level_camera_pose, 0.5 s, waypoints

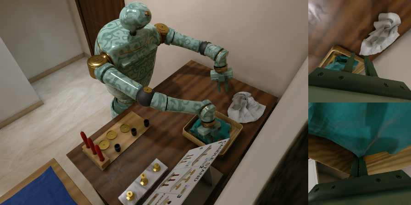R 277 872 535, 22 91 -36, 86 -1 50, 2. L 374 743 812, 25 94 -22, 93 -30 -20, 28. Base. Camera 897, -2 72 69, 100 2 0
R569718384522591464586499550002 L593686453525594478593470480028 B500500500

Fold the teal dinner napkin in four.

R569715384522591464586499550000 L594686453
